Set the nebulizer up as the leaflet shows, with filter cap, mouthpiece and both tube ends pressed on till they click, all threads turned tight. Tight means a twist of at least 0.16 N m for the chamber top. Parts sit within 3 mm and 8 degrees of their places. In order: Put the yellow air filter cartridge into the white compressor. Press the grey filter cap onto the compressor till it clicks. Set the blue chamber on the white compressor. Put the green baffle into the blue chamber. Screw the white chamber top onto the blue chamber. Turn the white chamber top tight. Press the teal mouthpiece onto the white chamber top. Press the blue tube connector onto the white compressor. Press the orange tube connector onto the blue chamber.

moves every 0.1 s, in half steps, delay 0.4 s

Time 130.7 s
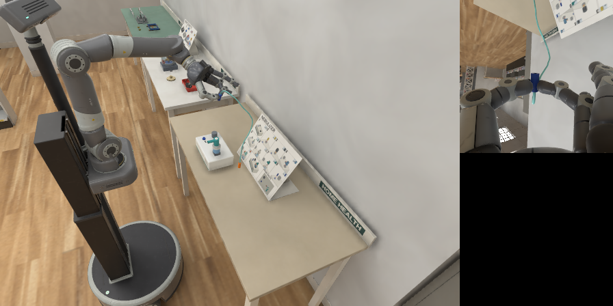C542 R494648511574555462546499589006t500482658i530594677m500511661r470594676e370597478

R452506612t500515491i500499500m500476483
R452506612500500502500t500516491m500475482
R452506608t500516490m500473481
R450506606t500515491m500476483r500499500
R450512606t500516491m500474482
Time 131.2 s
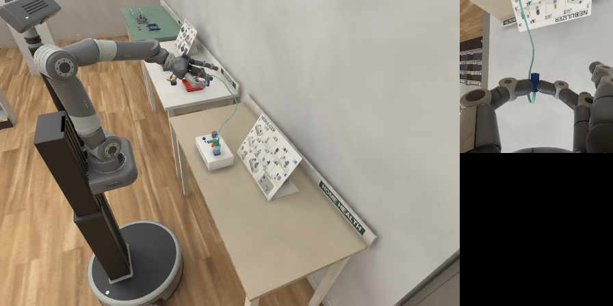C542 R480648542588545488513500599006t500482658i530595677m500511661r470594676e362598469

R448518606t500516490m500473481
R446524602i500501500r500501500
R445528600
R443534599
R441540597
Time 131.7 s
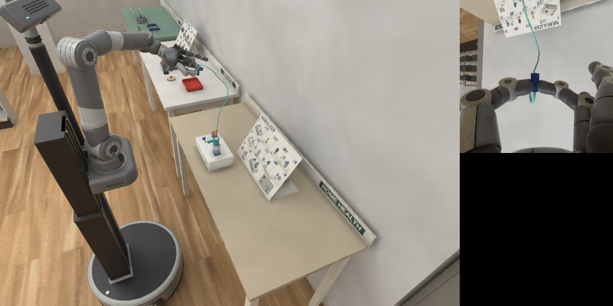C542 R467650569588546488513500599006t500482658i530594677m500511661r470593676e372597487

R443544595
R443546593e501536590
R441548591
R439548591
R447554588
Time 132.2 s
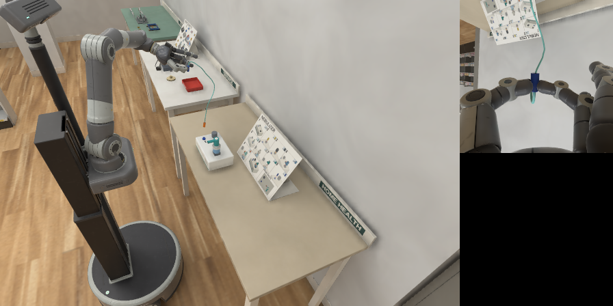C542 R450660600588546488514500599006t500482658i530595677m500511661r470595676e380602510

R454564584
R465580573
R478596560
R497608538
R513614519
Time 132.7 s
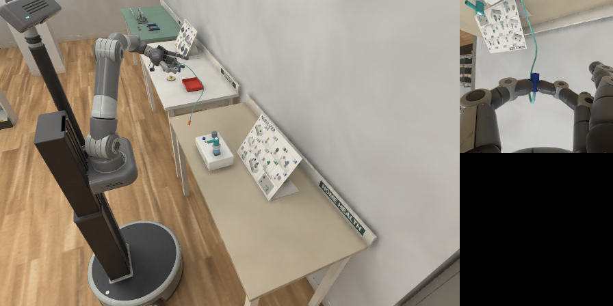C542 R434674626588546488514500599006t500482658i530595677m500511661r470595676e378615536

R527614506e529544534
R532614500e534542529
R524584496e523530518
R510536497
hold
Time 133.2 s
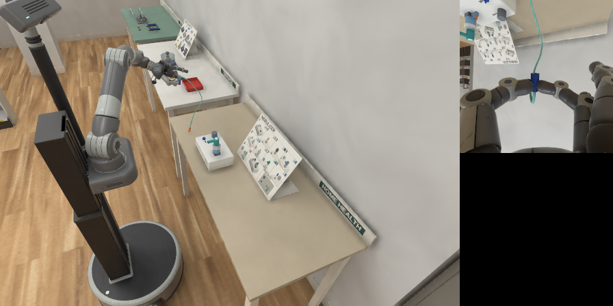C542 R432703638588545488514500599006t500482658i530595677m500511661r470595676e378632554

Rt500513493i500498500m500478485r500498501
Rt500510495i500496501m500483489r500495502
Rt500508496i500497501m500486491r500497501
Ri500500501r500499500
R508526495i500502500r500502499
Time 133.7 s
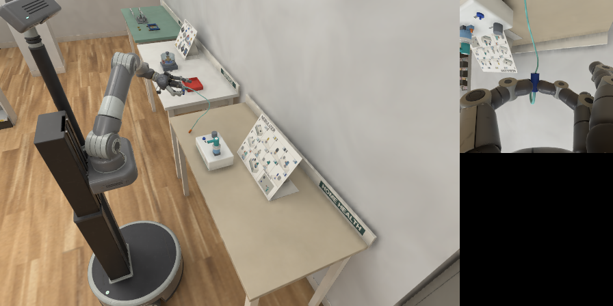C542 R436717638588546488513500599006t500482658i530595677m500511661r470594676e382639559

R522574494
R533606489
R539610479t500509495i500501499m500485490r500502499
R543598459t500510494m500482488e541530509
R547582434t500512493m500480486e548512496
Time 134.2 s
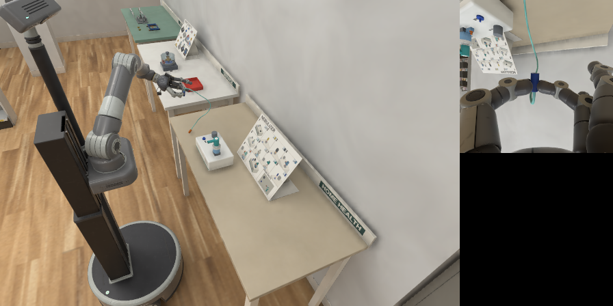C542 R437722637588546488513500599006t500482658i530593677m500511661r470592677e383640559

R552560416t500514492m500478484e547490482
R551538404t500515491m500476482e546472470
R548522396t500517490m500473480e541462463
R546510394t500515491m500476482e537460459
R543506401t500512493i500498501m500480486r500498501e533464461
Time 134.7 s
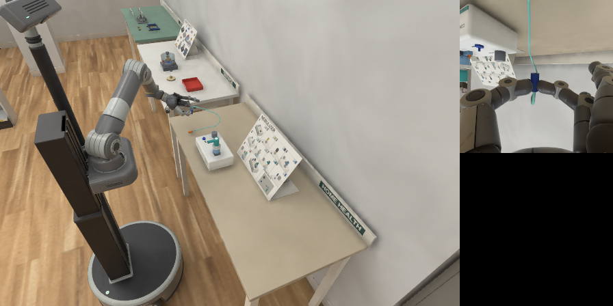C542 R449749625588545488513500599006t500482658i530594677m500511661r470594676e392649563

R540506413t500510495m500483489e528472468
R535510429t500508496m500486491e524484476
R530512446i500500499r500500501
R525512460i500501499r500501500
R518510473
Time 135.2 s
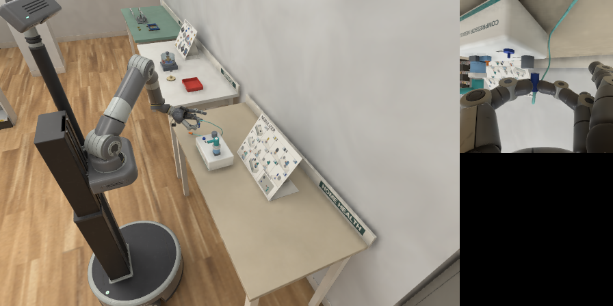C542 R462754598588546489513500599006t500482658i530594677m500511661r470594676e403640553

R509508485
R504504494
R502500498
hold
hold
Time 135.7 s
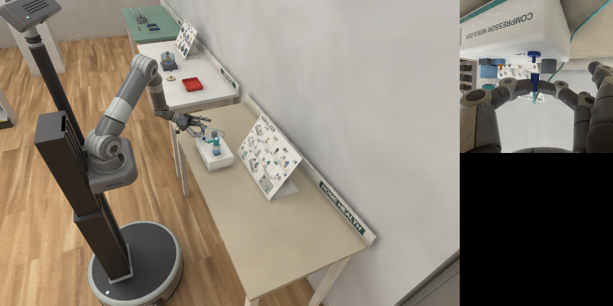C542 R468757586588546489513500599006t500482658i530593676m500511661r470594677e408637549

hold
hold
hold
R498504500498500494500
R496506500497500486500
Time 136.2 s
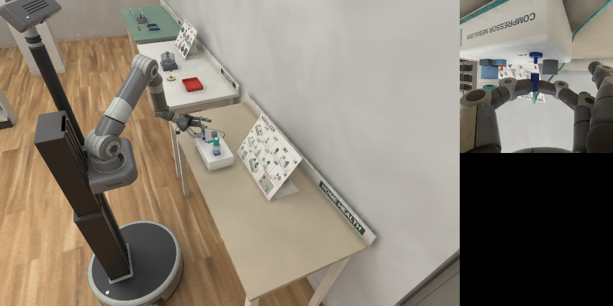C542 R469757585588546488513500599006t500482658i530593676m500511661r470594677e409637549

R496510502499500482500t500509495i500501500m500485490r500501499
R496510502498500480500
R498508498497500484500t500510494m500482488
R498506498497500490500t500512493m500480486
R498502500500500494500m500481487r500499500
